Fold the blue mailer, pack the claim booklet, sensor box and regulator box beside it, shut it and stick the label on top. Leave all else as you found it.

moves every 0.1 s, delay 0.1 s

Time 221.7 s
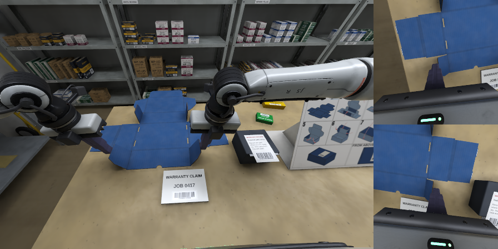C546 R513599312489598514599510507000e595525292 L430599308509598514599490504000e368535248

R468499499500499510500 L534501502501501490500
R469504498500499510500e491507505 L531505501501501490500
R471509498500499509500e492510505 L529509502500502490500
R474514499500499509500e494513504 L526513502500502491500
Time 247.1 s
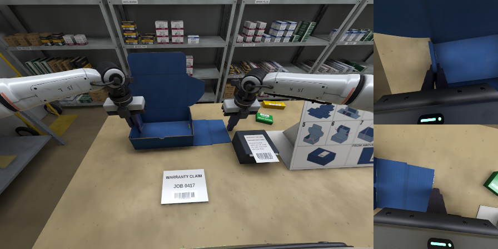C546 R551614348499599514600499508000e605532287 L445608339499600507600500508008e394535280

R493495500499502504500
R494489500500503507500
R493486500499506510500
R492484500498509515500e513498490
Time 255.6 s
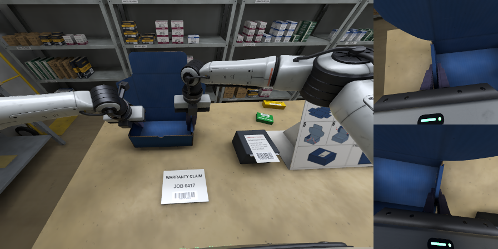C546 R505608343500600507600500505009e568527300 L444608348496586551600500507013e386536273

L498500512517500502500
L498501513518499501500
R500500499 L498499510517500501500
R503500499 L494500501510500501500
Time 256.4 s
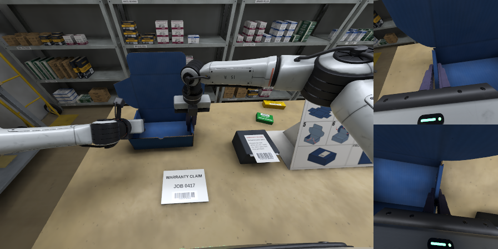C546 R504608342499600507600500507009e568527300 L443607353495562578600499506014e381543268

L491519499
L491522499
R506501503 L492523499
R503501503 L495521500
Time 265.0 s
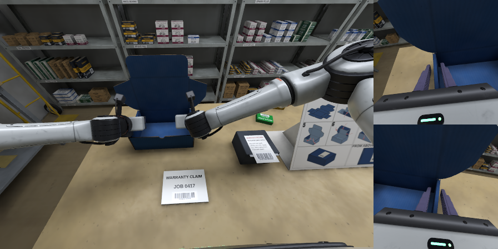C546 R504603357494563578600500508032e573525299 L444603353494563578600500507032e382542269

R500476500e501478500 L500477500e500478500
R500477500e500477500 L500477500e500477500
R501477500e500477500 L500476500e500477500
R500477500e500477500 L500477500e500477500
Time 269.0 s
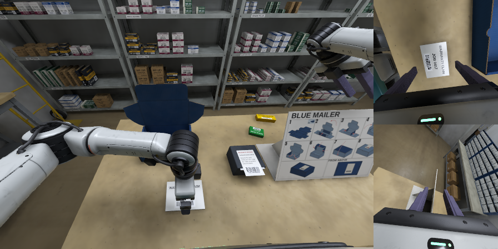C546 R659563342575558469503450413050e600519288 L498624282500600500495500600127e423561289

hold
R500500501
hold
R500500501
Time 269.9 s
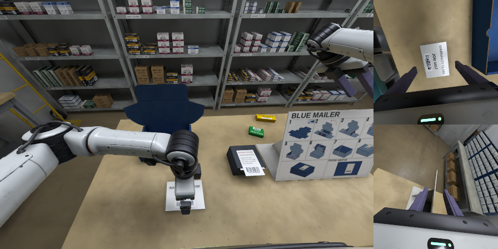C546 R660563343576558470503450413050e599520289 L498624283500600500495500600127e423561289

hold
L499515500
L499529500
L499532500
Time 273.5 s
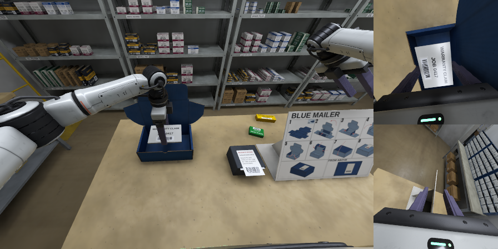C546 R660563343576558470503450413050e599520289 L475613340500600500495500600104e418548291

L500551500
L500545501501499500500
L500537500
L500527500
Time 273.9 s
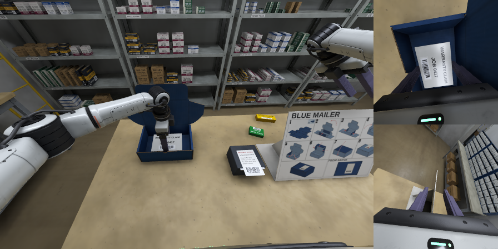C546 R660563343576558470503450413050e599520289 L475632340500600500495500600104e420557290

L500515500
hold
hold
hold
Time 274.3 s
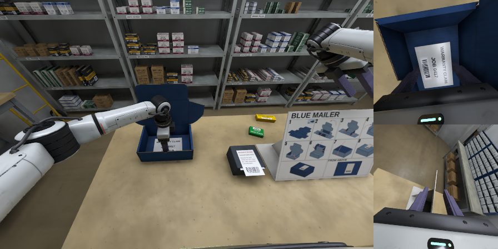C546 R660563343576558470503450413050e599520289 L475639340500600500495500600104e421560289

L500500500500500500500
hold
hold
hold
L500500500500500500510
L500500500500500500508
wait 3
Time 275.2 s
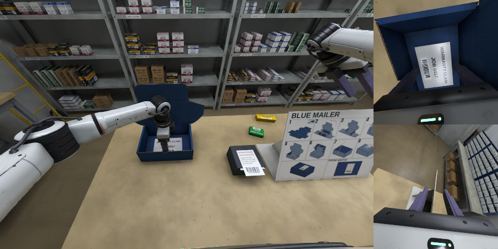C546 R660563343576558470503450413050e599520289 L475639340500600500495500600112e421560289

hold
R500505497 L500490500
R502515490e518504490 L500466500
R505523484500501500500 L499444500500501500500
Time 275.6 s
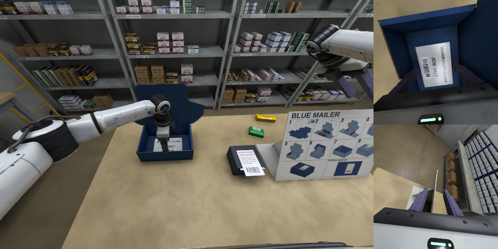C546 R659564342576558470504450413050e600520288 L475638340500600500495500600112e421560289

R507525483 L497437499500503501500
R506523486 L486445497501508501500
R505519490 L464465494503520502500
R505514492 L446484491505531503500
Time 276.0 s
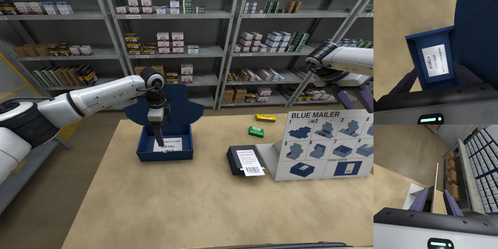C546 R662575335576558469503450413050e608523283 L470611339499600503504497600112e415548290

R503511493 L440495490505535503500
R502508495 L439499489505535503500
R502504498 L440500489505535503500
L440500489505535503500
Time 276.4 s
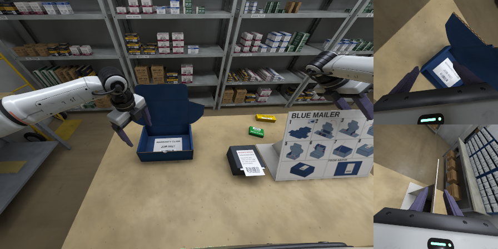C546 R663579333576558469503450413050e611524280 L448609335498599511548491587112e392545278

L442499489505535503500
L447499490505532503500
L458499492504526503500
L471499495502518502500
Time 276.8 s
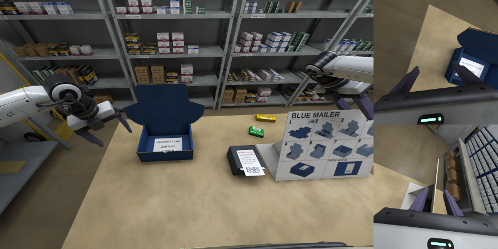C546 R664579333576558469503450413050e612524280 L421608330503598521587487547112e374544259

L487500498501508501500
L497500500
L500500500
hold
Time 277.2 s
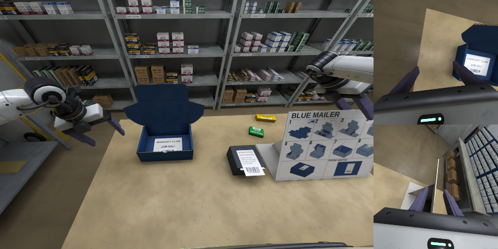C546 R664579333575558469503450413050e612524280 L416608329504597522592488537112e371543252

hold
hold
hold
R500499500
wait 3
R500500500500500500460
R500500500500500500460
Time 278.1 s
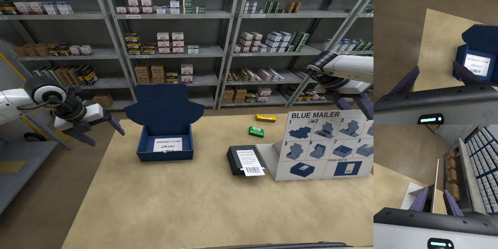C546 R664579333575558469503450413050e612524280 L416608329504598522592488537112e371543252

R500500500500500500460
R500500500500500500460
R500500500500500500475
hold
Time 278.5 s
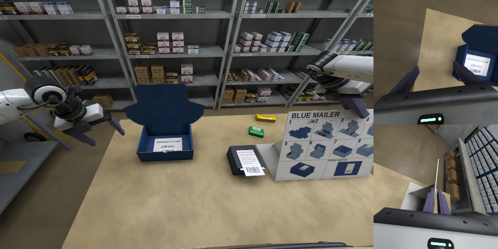C546 R664579333575558469503450413010e612524280 L416608329504598522592488537112e371543252

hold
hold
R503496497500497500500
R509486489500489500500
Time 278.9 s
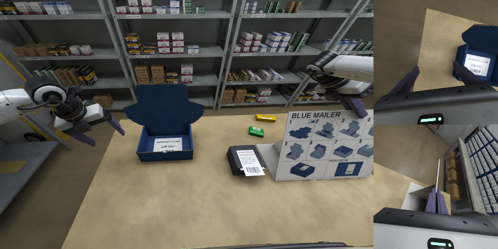C546 R664579333575558470503450413003e612524280 L416608329504598522592488537112e371543252

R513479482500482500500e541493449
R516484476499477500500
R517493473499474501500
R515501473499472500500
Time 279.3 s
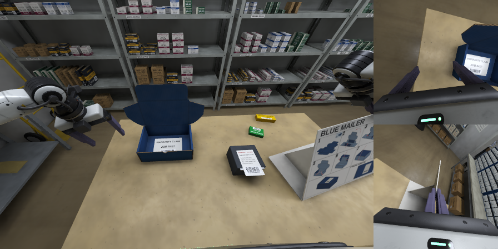C546 R670573325581558493528450418005e627523260 L416608329504598522592488537112e371543252

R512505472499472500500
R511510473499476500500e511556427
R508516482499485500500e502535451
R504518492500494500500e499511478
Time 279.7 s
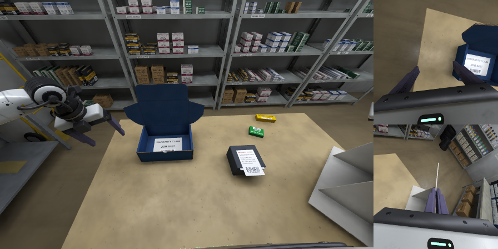C546 R675575313578558524557450435003e637543227 L416608329504598522592488537112e370543252

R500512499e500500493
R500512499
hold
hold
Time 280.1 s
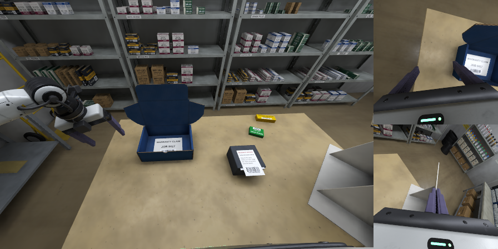C546 R676576313578556527558450436002e638545221 L416608329504597522592488537112e371543253

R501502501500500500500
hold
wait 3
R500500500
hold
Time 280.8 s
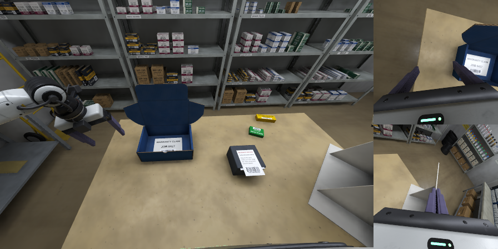C546 R676576313578556527558450436002e637545221 L416608329504598522592488537112e371543252

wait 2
R500500500500500500540
R500500500500500500540
R500500500500500500540
R500500500500500500540
R500500500500500500540
R500500500500500500540
R500500500500500500540
R500500500500500500540
R500500500500500500540
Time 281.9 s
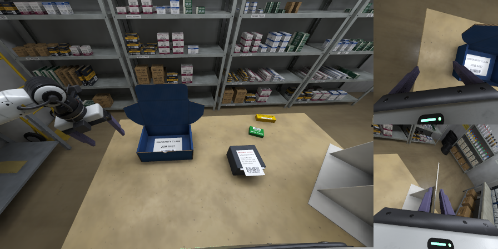C546 R676576313578556527558450436034e637545221 L416608329504598522592488537112e371543252

R500500500500500500540
R500500500500500500540
R500500500500500500540
R500500500500500500540
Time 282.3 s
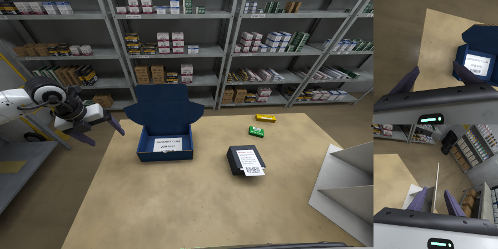C546 R676576313578556527558450436068e637545221 L416608329504598522592488537112e371543252

R500500500500500500540
R500500500500500500540
R500500500500500500540
R500500500500500500540
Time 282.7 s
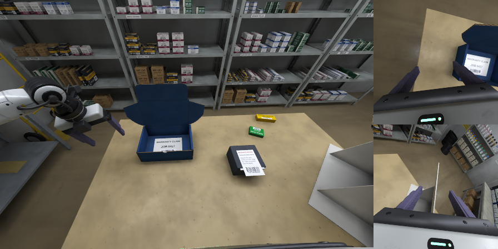C546 R676576313578556527558450436099e637545221 L416608329504598522592488537112e371543252

hold
hold
hold
R497497501499500501500
R486482506498500502500
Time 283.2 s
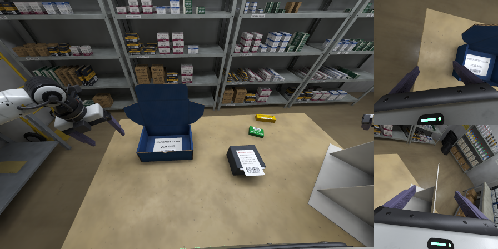C546 R676576313578556527558450436128e637545221 L416608329504598522592488537112e371543252

R475467513500502503500
R468467520505508506500
R467477525510515511500
R470492528513521515500
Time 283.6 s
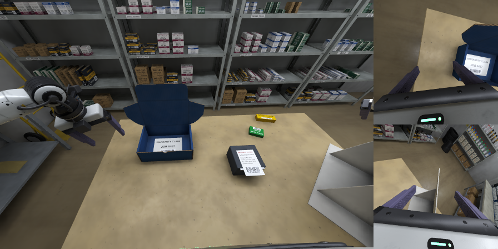C546 R666566318576560525557455432128e638538231 L416608329504598522592488537112e371543252

R472504528515525517500
R473509528516526518500
R473510528517525518500
R472510529517525518500e485487528
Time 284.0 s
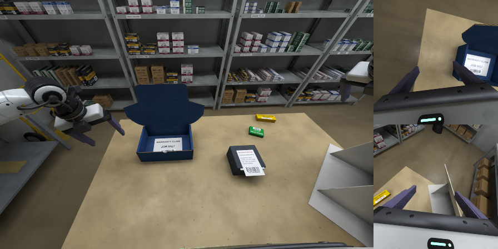C546 R654565330567573513536484408128e632527250 L416608329504598522592488537112e371543252

R472511529517525518500e485490526
R473511530517525518500e486495523
R475513530517525518500e488500519
R476516530517524518500e490502516
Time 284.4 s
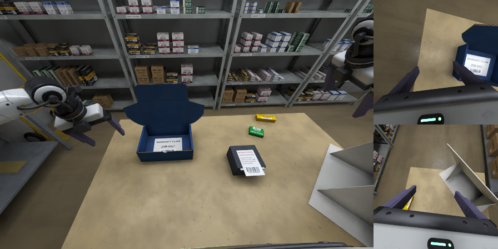C546 R642570343550586511498513401128e625522263 L416608329504598522592488537112e371543252

R478519529517524518500
R481523528517525518500
R483527527517525518500
R486531527518525518500
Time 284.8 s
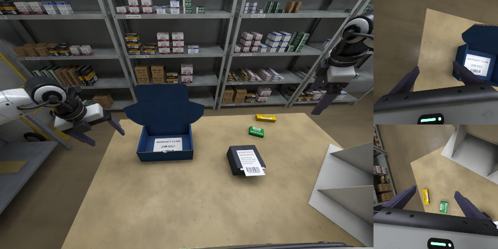C546 R632578355531594518456530415128e621524270 L416608329504598522592488537112e371543252

R490535526518525518500
R493540525517525518500
R495544524517525518500
R497546524518525518500
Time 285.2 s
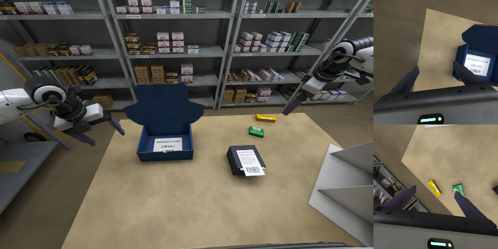C546 R627593367515593533420531448128e622532270 L416608329504598522592488537112e371543252

R498546523518525517500
R498545523517524517500
R499542522516523516500e498519500
R499535518514519514500e497515502
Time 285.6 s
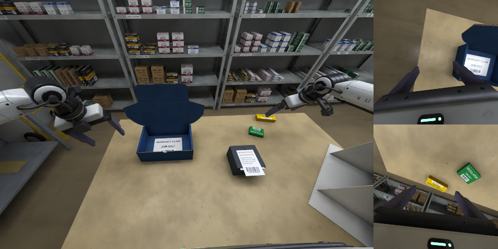C546 R625613377507586551402515489128e623542269 L416608329504598522592488537112e371543252

R499526512511514510500
R500513506506507505500
hold
R500500500
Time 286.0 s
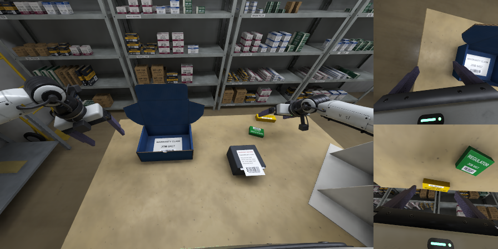C546 R625624383507578562401499512128e622547270 L416608329504598522592488537112e371543252

hold
hold
R500502501
R501512508500501500500
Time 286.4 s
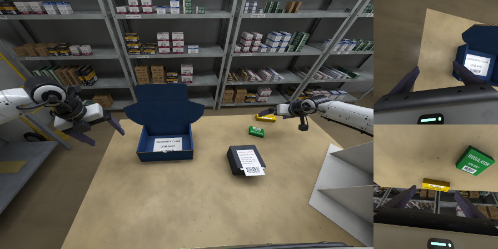C546 R625624383507578563401499512128e622547270 L416608329504598522592488537112e371543252

R502522515500503500500
R503524517
R503520515
R503515512
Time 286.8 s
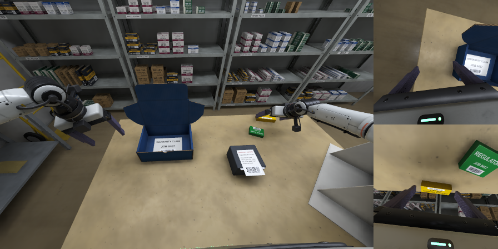C546 R626632388508578562401499514128e615552276 L416608329504598522592488537112e371543252

R501511509
R500506505
hold
hold
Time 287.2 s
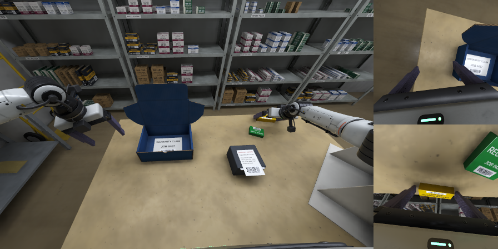C546 R626637392508578562401499514128e609557281 L416608329504598522592488537112e371543252

R501500500
hold
hold
R500500500500500500475
hold
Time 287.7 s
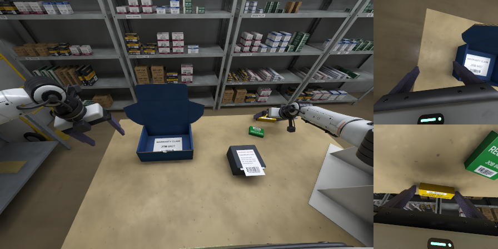C546 R626637392508578562401499514128e609557281 L416608329504598522592488537112e371543252

hold
hold
hold
hold
R499496499500500500492
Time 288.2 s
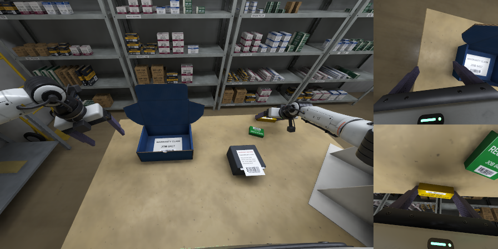C546 R626637392508578562401499514109e609557281 L416608329504598522592488537112e371543252

R492477497
R482459492
R465464483500499500500
R451480477500498500500
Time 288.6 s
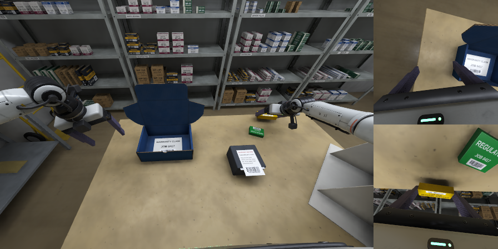C546 R623628391509578563401500514109e615550278 L416608329504598522592488537112e371543252

R444490474499497500500
R443491474499497501500
R443491474500497501500
R443491474
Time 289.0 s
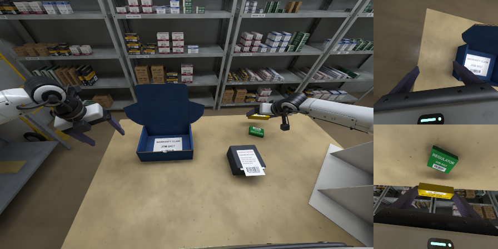C546 R600621380507578563401500511109e621544272 L416608329504598522592488537112e371543252

R443491474499498500500e497497504
R443491474499497500500e494496508
R443490475500497501500e491498511
R443491474500497501500e488498514
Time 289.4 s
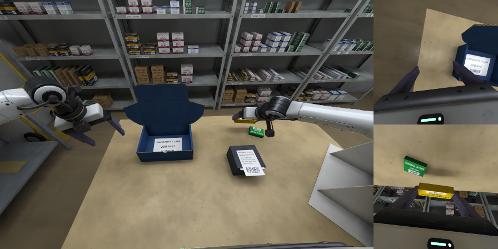C546 R576617369505578563400500508109e620543272 L416608329504598522592488537112e371543252

R443491474
R444491474499498500500
R444491474499497500500
R444491475500497500500e472499524
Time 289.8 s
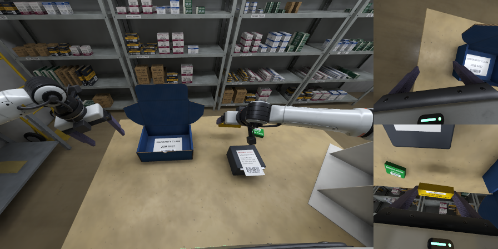C546 R552613357503578563400499505109e614543280 L416608329504598522592488537112e371543252

R444492476500498500500
R443492478500498500500
R441494483500497500500
R439496490500497500500e448502524
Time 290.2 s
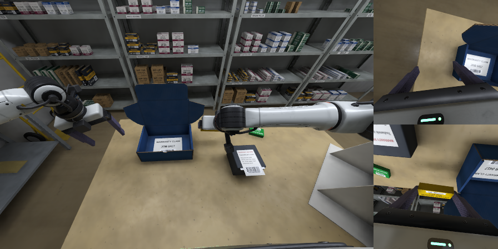C546 R527609347501578563400500501109e599543291 L416608329504598522592488537112e371543252

R439500499500497501500e445501520
R439502505500497501500
R441503508
R446503509500498500500
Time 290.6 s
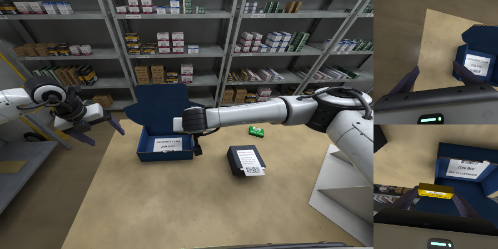C546 R501609346498578563400500498109e576545300 L416608329504598522592488537112e371543252

R457502508
R470501506501498501500
R486500503
R496500502
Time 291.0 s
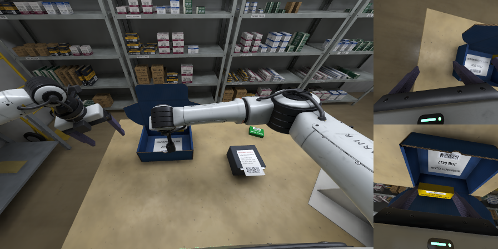C546 R482610349497578563400500496109e558547301 L416608329504598522592488537112e371543252

R500500501
hold
R501503500
R501519500
